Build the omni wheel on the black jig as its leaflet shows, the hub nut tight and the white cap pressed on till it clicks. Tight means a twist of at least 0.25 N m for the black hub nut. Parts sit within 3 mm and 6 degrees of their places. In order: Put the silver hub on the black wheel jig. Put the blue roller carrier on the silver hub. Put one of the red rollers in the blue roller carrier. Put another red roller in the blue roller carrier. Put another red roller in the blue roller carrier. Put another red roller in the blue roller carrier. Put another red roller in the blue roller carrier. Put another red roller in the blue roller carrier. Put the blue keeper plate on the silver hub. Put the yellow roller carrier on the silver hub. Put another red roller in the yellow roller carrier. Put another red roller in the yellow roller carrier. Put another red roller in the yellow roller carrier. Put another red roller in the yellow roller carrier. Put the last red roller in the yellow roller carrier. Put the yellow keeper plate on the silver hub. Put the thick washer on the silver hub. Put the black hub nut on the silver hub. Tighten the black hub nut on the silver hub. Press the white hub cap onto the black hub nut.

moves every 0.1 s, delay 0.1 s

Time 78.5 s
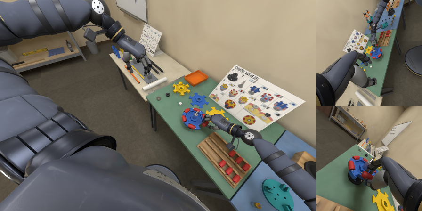C555 R573654321476591533447459574019t515531624i524564625m506565625r490542556l478541551e619599215 L477576346500600500402500518049t515485624i524421626m506421625r490459566l478460559e390526308

R501509500
R501503499
hold
hold
R499502499
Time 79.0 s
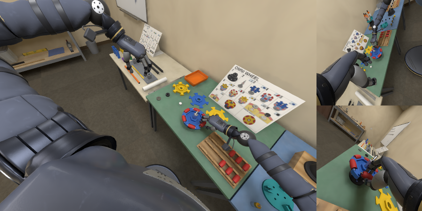C555 R572658322475591534447458574019t515531624i524564625m506565625r490543556l478541551e616603215 L477576346500600500402500518049t515485624i524421626m506421625r490459566l478460559e390526308

R499504497
R500505497
R500505499
R500506500
R500506500
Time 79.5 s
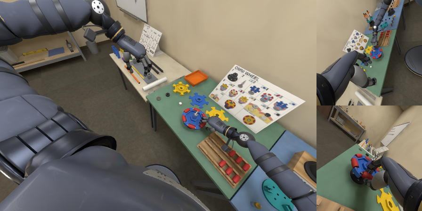C555 R572660321475591534447458574019t515531624i524564625m506565625r490543556l478541551e616604215 L477576346500600500402500518049t515485624i524421626m506421625r490459566l478460559e390526308

hold
R500501500
R500500500
hold
Rt501509498i499495499m500496499
R500499500t500503499i500498499m500499499
Rt500499500i500501500m500501500
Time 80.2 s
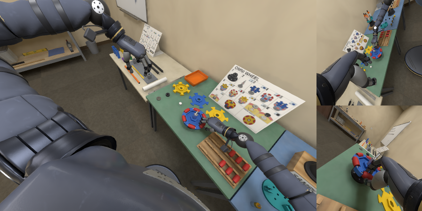C555 R572662321475591534447458574019t515531624i524564625m506565625r490543556l478541551e615605215 L477576346500600500402500518049t515485624i524421626m506421625r490459566l478460559e390526308

R500499500t500498500i500502500m500502500
R500497500t500497500i500504500m500503500
R501486498499500500500m500503500
R502474493498500499500t500498500m500501500e518475497
R506470477495501496500t500498500m500501500r500499502l501498502e525463488
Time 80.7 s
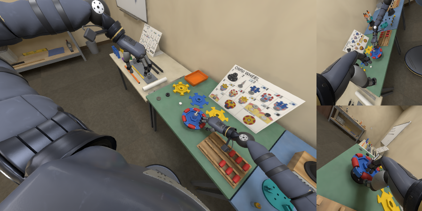C555 R572659321475591534447458574026t515527624i524568625m506568625r490543556l478541551e616603214 L477576346500600500402500518049t515485624i524421626m506421625r490459566l478460559e390526308

R510473461492501495500t500497500i500501500r500498506l500498505e524461475
R512477453492501495500r500498504l501498505e519464467
R513481451491501494500r500497504l500499503
R513485450491500494500r500498504l500500502
R513488450491500495500l500500502
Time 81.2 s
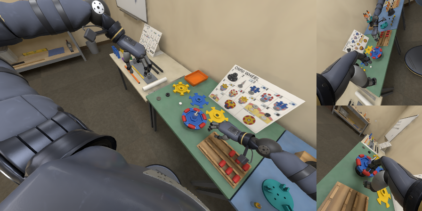C555 R578645300485596522445473579030t515524624i524569625m507569625r490541561l479539556e627583201 L477576346500600500402500518049t515485624i524421626m506421625r490459566l478460559e390526308

R513489449490501494500
R514490449490501494500r500501502l501500502
R513493453491500495500
R511496459492500496500
R508498469494500497500l500500501
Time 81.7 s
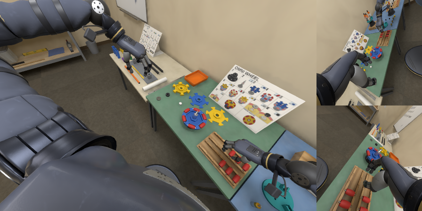C555 R585639272496600506445493583030t515524624i524570625m507569625r490540565l479539559e628565181 L477576346500600500402500518049t515485624i524421626m506421625r490459566l478460559e390526308

R506499480496500498500
R503500490
R501500497499500499500
hold
hold
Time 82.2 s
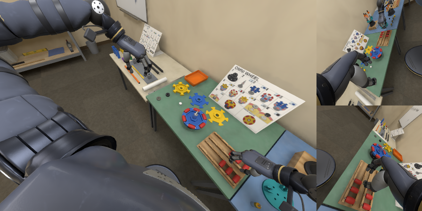C555 R588639262500600500445500583030t515524624i524570625m507569625r490540566l479539560e626559174 L477576346500600500402500518049t515485624i524421626m506421625r490459566l478460559e390526308

B501500499
B507500490
B519500473
R502501501 L503501502 B532499455
B541498441
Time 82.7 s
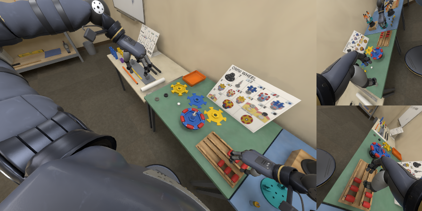C554 R589638263501600501445500583030t515524624i524570625m507569625r490540566l479539560e628559176 L477575347500600501402500518049t515485624i524421626m506421625r490459566l478460559e391527310

R504503503 L506502506 B545497437
B544497440
B538498449
B527499464
R497498497 B513499482
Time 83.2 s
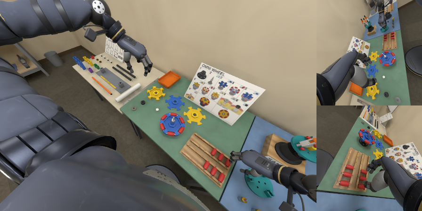C555 R588639261500600500445500583030t515524624i524570625m507569625r490540566l479539560e625558173 L477576346499600500402499518049t515485624i524421626m506421625r490459566l478460559e389526307

L495499496
R497498498
R498499499
hold
hold
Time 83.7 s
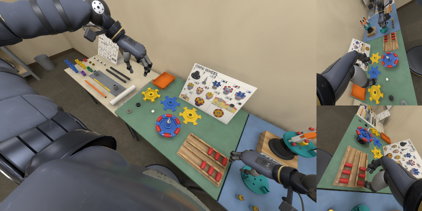C554 R589639262500600500445500583030t515524624i524570625m507569625r490540566l479539560e627559175 L477576347500600500402500518049t515485624i524421626m506421625r490459566l478460559e391526309

hold
hold
hold
hold
B500500500
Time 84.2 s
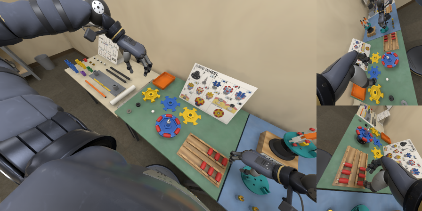C555 R588639262500600500445500583030t515524624i524570625m507569625r490540566l479539560e627559174 L477576346500600500402500518049t515485624i524421626m506421625r490459566l478460559e390526308

L500501501
L496502502500498500500
L489504504500495500500
L483508506499493501500
L480512508499491501500
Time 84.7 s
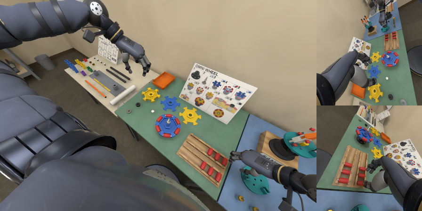C555 R588639262500600500445500583030t515524624i524570625m507569625r490540566l479539560e626559174 L474577347500600500401500515049t515485624i524421626m506421625r490459566l478460559e388529307

L479516510499488501500
L481521510498487501500
L485525509497487501500
Re500500501 L491529508497487501500e496548499
L500531507496487501500e503551504
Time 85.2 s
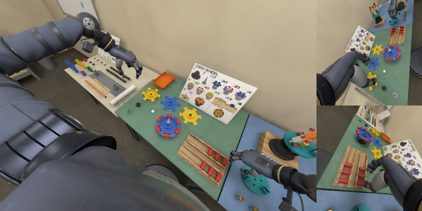C555 R588639262500600500445500583030t515524624i524570625m507569625r490540566l479539560e626559174 L464587352499600496400499493049t515485624i524421626m506421625r490459566l478460559e382547304

L512531507496488500500e511552509
L524529507497490500500e519551514
L534524506499492501500e526548518
L542518505500493501500e532542521
L547512503501495500500e537535523
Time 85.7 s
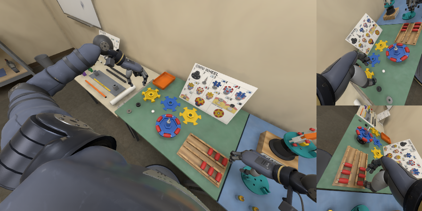C555 R588639262500600500445500583030t515524624i524570625m507569625r490540566l479539560e627559174 L473603356500599490404497472049t515485624i524421626m506421625r490459566l478460559e390576310

L550505502503496500500
L549499500504497500500
L545495499504497500500
L539493498505498500500
L532493498505499500500
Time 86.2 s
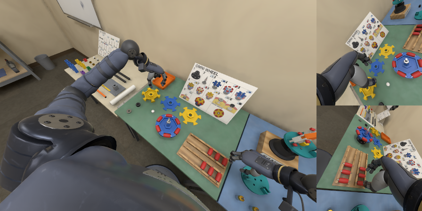C555 R588639262500600500445500583030t515524624i524570625m507569625r490540566l479539560e626559174 L499605357500600494406498465049t515485624i524421626m506421625r490459566l478460559e411589322

L523493498503499500500
L513496498502499499500
L505498499
hold
L499500500500500500500
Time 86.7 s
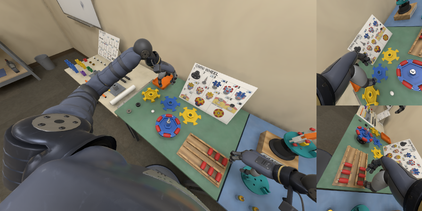C555 R588639262500600500445500583030t515524624i524570625m507569625r490540566l479539560e626559174 L510602356500600500407500463049t515485624i524421626m506421625r490459566l478460559e420591327

L500500500
hold
L504506507
L509514516t500502500i500498499m500498500
L512525523t500506500i500494499m500495500
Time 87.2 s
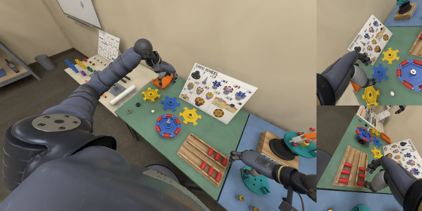C555 R588639262500600500445500583030t515524624i524570625m507569625r490540566l479539560e626559174 L511603358500600500407500463049t515485624i524421626m506421625r490459566l478460559e421592327

L513535525i500494500
L512543523
L511545522501501500500
L510546520m500499500
L510547518
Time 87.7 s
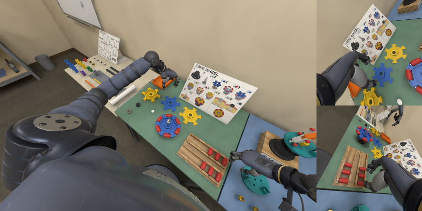C555 R588639262500600500445500583030t515524624i524570625m507569625r490540566l479539560e626559174 L518623370500600500407500464060t515491624i524415626m506416625r490459566l478460559e429598326

L509548516
L508549515
L507549513
L506549511
L504545508500501500500
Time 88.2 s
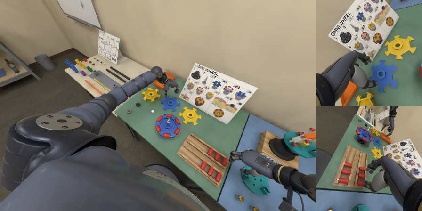C555 R588639262500600500445500583030t515524624i524570625m507569625r490540566l479539560e626559174 L523649379500600500407500464061t515491624i524415626m506415625r490459566l478460559e438605323

L502540505
L501531502
L500522500
L500511500
hold
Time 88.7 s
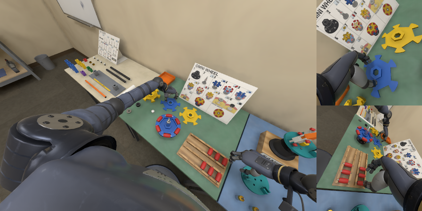C555 R588639262500600500445500583030t515524624i524570625m507569625r490540566l479539560e626559174 L524668382499600499406499465061t515491624i524415626m506415625r490459566l478460559e445609321

L499500500
hold
hold
hold
L501510499
L501519499
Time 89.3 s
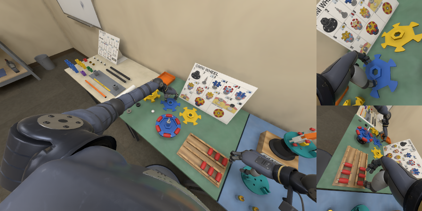C555 R588639262500600500445500583030t515524624i524570625m507569625r490540566l479539560e626559174 L524669382500600500406500465061t515491624i524415626m506415625r490459566l478460559e445609321

L501520499500501500500
L501515500t500496500i500504500m500504500
L500509500t500488500i500512500m500512500
L499504500
Lt500499500i499500500m500501500
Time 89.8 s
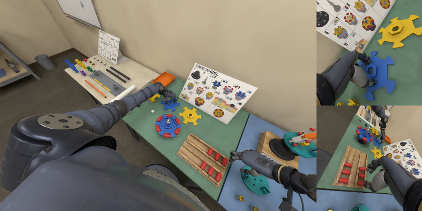C555 R588639262500600500445500583030t515524624i524570625m507569625r490540566l479539560e626559174 L524678382500600500406500466048t515485625i524422626m506422625r490459566l478460559e449611319

Lt501494499i499501499m500501499r500500498l501500499
Lt501485497i499505498m500505498r500500497l501500497
L500499500t502480496i499509499m500509498
L501487499r500500497
L500472498t501480496i499512499m500512498r500500497l500500498
L498459492l500500498e476492504
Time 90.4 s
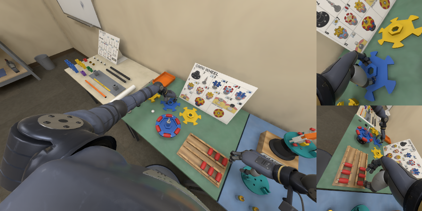C555 R588639262500600500445500583030t515524624i524570625m507569625r490540566l479539560e626559174 L524676382499600500406499466043t515481624i523423625m506423625r490460563l479460557e448611319

L497452483500499499500r500500497l500499498e471491503
L495453475t501479496l500499498
L494457469r500499497l500499498
L494460465
L494463461r500499498l500499498
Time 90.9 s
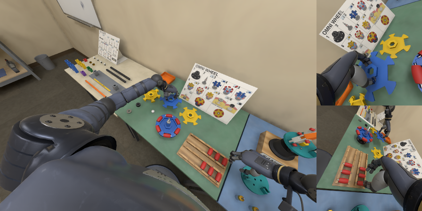C555 R588639262500600500445500583030t515524624i524570625m507569625r490540566l479539560e627559174 L522653371500600500406501465042t515482624i523424626m506424625r490459559l478459553e433607320

L493466458
L493469457499499501500r500499498
L492472455
L492475454
L492480451500500500500
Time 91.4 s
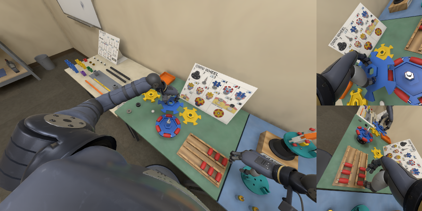C555 R588639262500600500445500583030t515524624i524570625m507569625r490540566l479539560e626559174 L518635348500600500407500464042t515482624i523424626m506424625r490458556l478458551e422605317

L492486451
L493501458
L495514469499499500500
L498519484
L499518495
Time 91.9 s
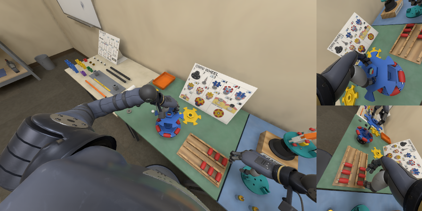C555 R588639262500600500445500583030t515524624i524570625m507569625r490540566l479539560e626559175 L515632325500600501407501463042t515482624i523424626m507424625r490458556l478458551e415607311

L500511499
hold
hold
hold
L501504500
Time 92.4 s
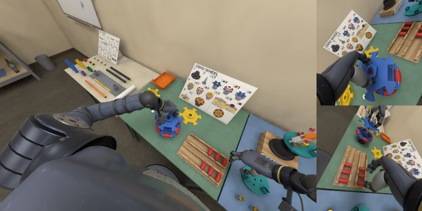C555 R588639262500600500445500583030t515524624i524570625m507569625r490540566l479539560e626559174 L514637323500600500407500463042t515482624i523424626m507424625r490458556l478458551e414609309

L502508500500501501500
L501510499
L501510500
L501513500
L501515500
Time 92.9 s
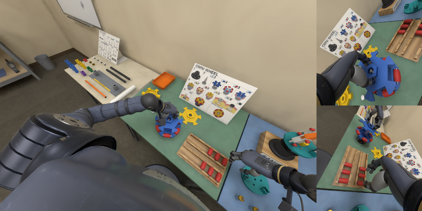C555 R588639262500600500445500583030t515524624i524570625m507569625r490540566l479539560e626559174 L515642323499600500407499464042t515482624i523424626m507424625r490458556l478458551e414610307

L500514500
L500512499
L500514499
L500517500
L500518500
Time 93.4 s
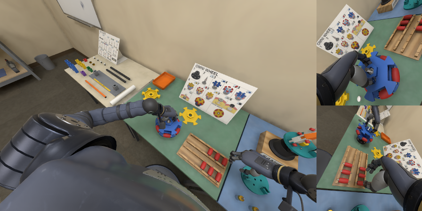C555 R588639262500600500445500583030t515524624i524570625m507569625r490540566l479539560e626559174 L515650323499600500407499464042t515482624i523424626m507424625r490458556l478458551e414612305

L500516500
L500509500
hold
hold
hold
L499501500501500499500
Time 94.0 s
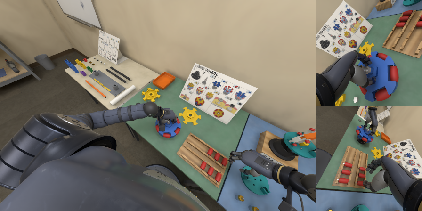C555 R588639262500600500445500583030t515524624i524570625m507569625r490540566l479539560e626559174 L515656323500600500407500464042t515482624i523424626m507424625r490458556l478458551e414613303

L499502500
L499503500500500499500
L500504500
L500505500
L500505500
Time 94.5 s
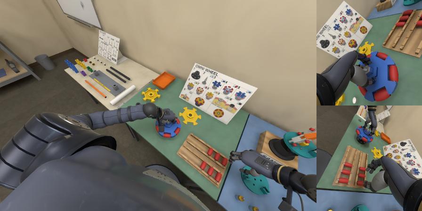C555 R588639262500600500445500583030t515524624i524570625m507569625r490540566l479539560e626559174 L515657323501600500407501464042t515482624i523424626m507424625r490458556l478458551e413613302

hold
Lt503479495i500510498m499511496r499499499
hold
hold
Lt501489499i499505500m500506499
